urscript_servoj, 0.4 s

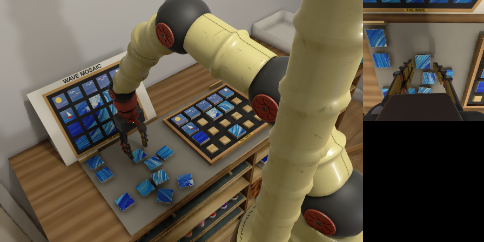R joints -26 38 30 75 0 37 5, 613 289 71, 0 -1 -100, 37 -93 1, 59. Torso joints 263. Base. Camera -160 341 940, 68 -20 -70, -33 -94 -5
servoj([-0.4590, 0.6675, 0.5166, 1.3044, -0.0059, 0.6527, 0.0888])
rq_move(142)
set_torso([0.263])
set_base([0.000, 0.000, 0.0000])

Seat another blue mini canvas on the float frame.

servoj([-0.4590, 0.6707, 0.5189, 1.3023, 0.0065, 0.6456, 0.0785])
set_base([0.000, 0.000, 0.0003])
